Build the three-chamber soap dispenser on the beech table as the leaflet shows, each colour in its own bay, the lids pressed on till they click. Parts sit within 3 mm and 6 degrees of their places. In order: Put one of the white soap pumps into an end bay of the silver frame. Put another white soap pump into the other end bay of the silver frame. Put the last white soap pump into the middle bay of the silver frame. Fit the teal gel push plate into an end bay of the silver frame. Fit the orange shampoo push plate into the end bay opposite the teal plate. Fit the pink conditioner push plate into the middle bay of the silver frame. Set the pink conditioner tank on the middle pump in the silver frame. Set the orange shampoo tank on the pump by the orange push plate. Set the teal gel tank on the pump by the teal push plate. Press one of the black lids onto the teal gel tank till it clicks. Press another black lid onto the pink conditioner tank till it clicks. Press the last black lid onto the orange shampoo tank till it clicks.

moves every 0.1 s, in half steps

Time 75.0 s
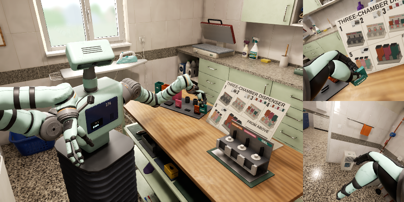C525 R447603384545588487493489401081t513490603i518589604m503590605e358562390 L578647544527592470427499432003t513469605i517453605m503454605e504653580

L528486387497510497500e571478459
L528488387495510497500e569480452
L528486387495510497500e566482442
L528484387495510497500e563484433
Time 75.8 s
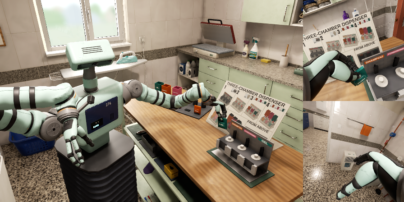C525 R447603384545588487493489401081t513490603i518589604m503590605e358562390 L591643494526589463419499442003t513469605i517453605m503454605e532645552

L528488385494510495500
L528486387494510495500
L528486387494510495500
L528486385494510495500
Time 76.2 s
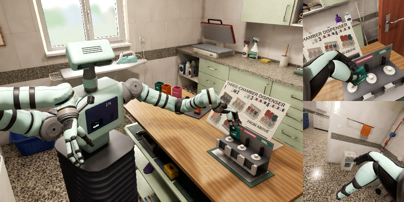C525 R447603383545588487493489401081t513490603i518589604m503590605e358562390 L597641472525588459415499447003t513469605i517453605m503454605e539642532

L528486385494510495500
L526490392494508495500
L520508414497506497500
L514528442497506497500
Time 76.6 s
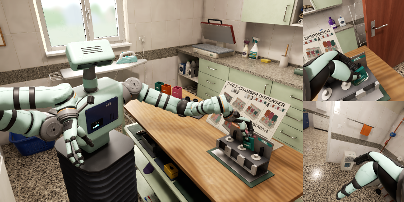C525 R447603383545588487493489401081t513490603i518589604m503590605e358562390 L604640448524586456412500452003t513469605i517453605m503454605e541635514

L506544471
L500548492
L498530501
hold
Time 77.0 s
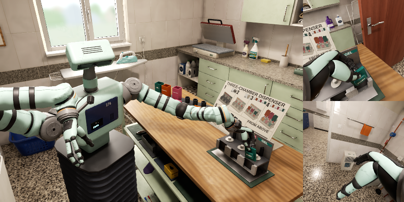C525 R447603384545588487493489401081t513490603i518589604m503590605e357562390 L605649442524586454411500454003t513469605i517453605m503454605e539638513

hold
hold
L500498500496506501500e505494509
L501498502495512504500
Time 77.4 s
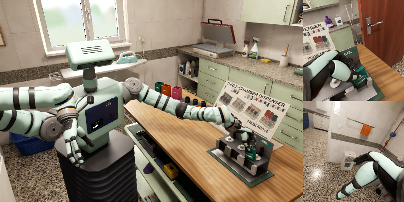C525 R447603383545588487493489401081t513490603i518589604m503590605e358562390 L605650442523586454411500454003t513469605i517453605m503454605e539638514

L501498504495514504500
L501500504494514502500
L499506502496508501500
L498510501
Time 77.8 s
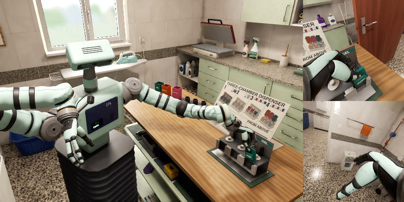C525 R447603384545588487493489401081t513490603i518589604m503590605e357562389 L605651442517584448407496463003t513469605i517453605m503454605e540638517

L501508502
L502502506
L497498509
L495498510502500501500
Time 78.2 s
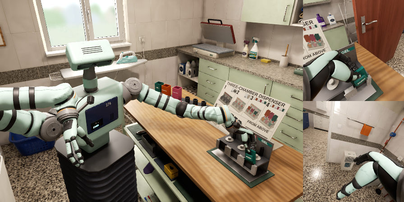C525 R447603383545588487493489401081t513490603i518589604m503590605e358562390 L605652443516584448407496464003t513469605i517453605m503454605e540639518

L499500502512500507500
L503502491520500511500
L504502486520500511500
L502502487517500509500
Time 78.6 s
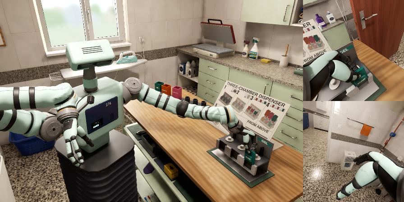C525 R447603383545588487493489401081t513490603i518589604m503590605e358562390 L606654442510590459407494463003t513469605i517453605m503454605e540635511

L500500494512500505500
hold
hold
hold
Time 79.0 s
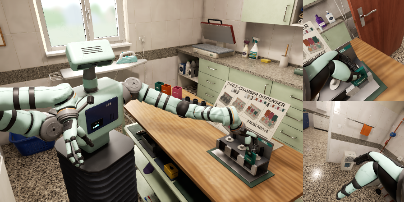C525 R447603383545588487493489401081t513490603i518589604m503590605e357562389 L606654441508593464407494463003t513469605i517453605m503454605e540633508

hold
L498498501
L499498502
hold
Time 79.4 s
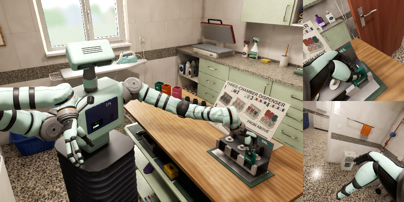C525 R447603383545588487493489401081t513490603i518589604m503590605e358562390 L606654441508593464407494463003t513469605i517453605m503454605e540633508

hold
L499514502
L498532501
L498536501
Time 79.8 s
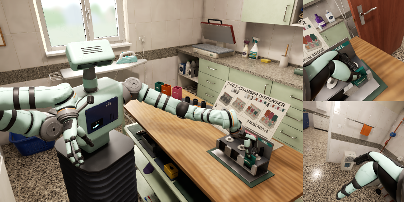C525 R447603383545588487493489401081t513490603i518589604m503590605e357562389 L606658441509593464407494463003t513469605i517453605m503454605e540635509

L499532502
L499518502
hold
hold
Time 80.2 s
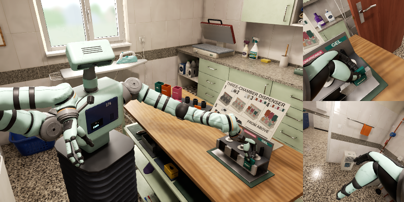C525 R447603383545588487493489401081t513490603i518589604m503590605e357562389 L606663441509593464407494463003t513469605i517453605m503454605e539637509

Lt498506500i500496500m500496500
Lt499504499i499496500
Lt500503499i498496500m501496500
Lt499506500i499496500m500496500
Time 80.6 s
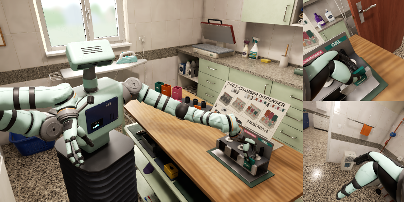C525 R447603383545588487493489401081t513490603i518589604m503590605e358562390 L606663441508593464407494463011t512473604i516449605m503450605e539637509

Lt499504500i501496500m500495500
Lt499502500
hold
Lm500498501
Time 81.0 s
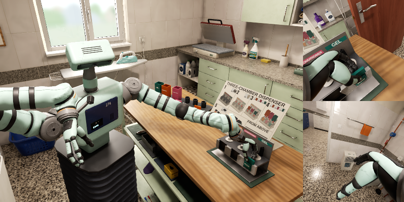C525 R447603383545588487493489401081t513490603i518589604m503590605e358562390 L606663441509593464407494463018t511476604i517446605m503446605e539637509

Lm500497501
Lm500496502
hold
hold
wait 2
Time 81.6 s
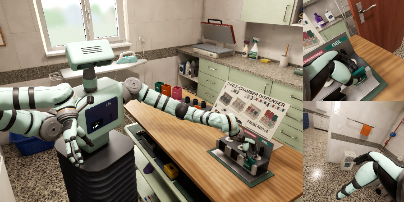C525 R446603383545588487493489401081t513490603i518589604m503590605e358562390 L606663441509593464407494463018t511476604i517446605m503445606e539637509

L499462502t502504500i500495500m500495499
L499422502e513466494
L499398502t501504500e514452492
L495388512
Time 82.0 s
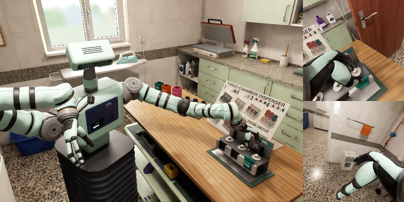C525 R447603383545588487493489401081t513490603i518589604m503590605e358562389 L606646441509593463407494463027t513480604i517441605m503440605e541631508

L489396539500496500500m500500501
L483418568500494500500
L479456596502492499500m500501500
L476490614502490501500i500500501
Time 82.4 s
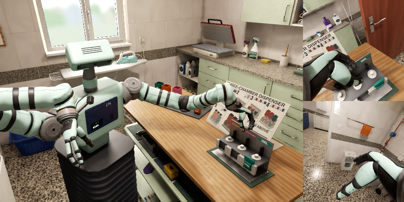C525 R447603383546588487493489401081t513490603i518589604m503590605e357562389 L603632458511593464409495458027t512481604i517441605m503441605e543629516

L475508618502488501500
L475514618502488501500e489530595
L475514616502488501500
L475514616502488501500
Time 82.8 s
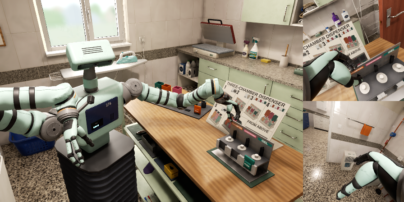C525 R447603384545588487493489401081t513490603i518589604m503590605e357563389 L598635480514593466413495451027t512481604i517441606m503441605e541636537

L475516616502490501500
L473516617502490501500
L473516617504488501500e457512591
L475516616504488501500e449516580
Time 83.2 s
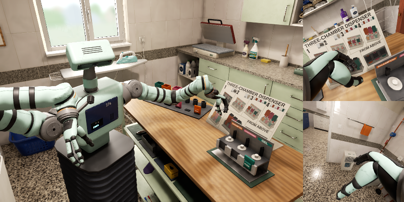C525 R447603384545588487493489401081t513490603i518589604m503590605e357563389 L592639509518593468418497443027t512481604i517441606m503441605e532639559

L475516616502488501500e445518573
L475514616502488501500e441522566
L473516617502488501500e438528557
L473516617504488501500e437532546
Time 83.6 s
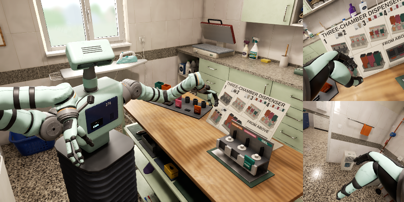C525 R447603384545588487493489401081t513490603i518589604m503590605e358562389 L587642535521593471423497437027t512481604i517441606m503441605e519644574

L475514616504488499500
L475514616502488499500
L473516617502488501500
L473514617504488501500e443528519
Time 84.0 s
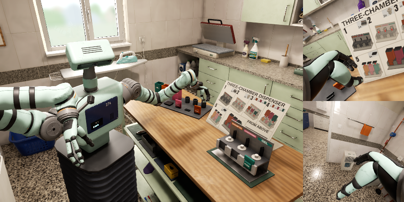C525 R447603384545588487493489401081t513490603i518589604m503590605e358562389 L582645561523594473428498431027t512481604i517441606m503441605e505651581

L474514619504486499500
L473518617504486499500
L476524608504488499500
L480534592502490499500
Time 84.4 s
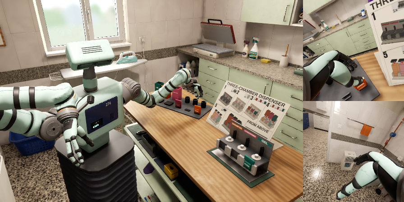C525 R447603384545588487493489401081t513490603i518589604m503590605e358562389 L577650585526594477434499425027t512481604i517441606m503441605e494656584

L486548557
L492554521
L497536503
hold
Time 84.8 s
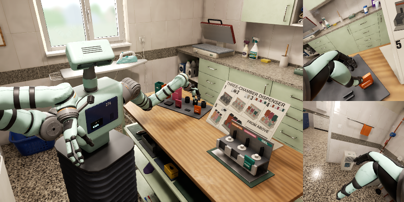C525 R447603384545588487493489401081t513490603i518589604m503590605e358562390 L576659590526594477435500424027t512481604i517441606m503441605e488661582

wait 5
L498496499
hold
hold
L501520498
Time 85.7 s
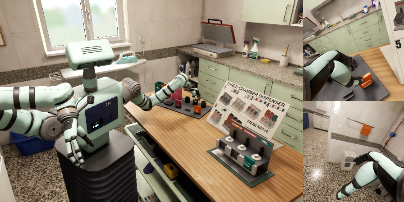C525 R447603384545588487493489401081t513490603i518589604m503590605e358562390 L576659590526594478435500424027t512481604i517441606m503441605e488661582

L505542494
L506546492
L504540493
L501524496500498500500
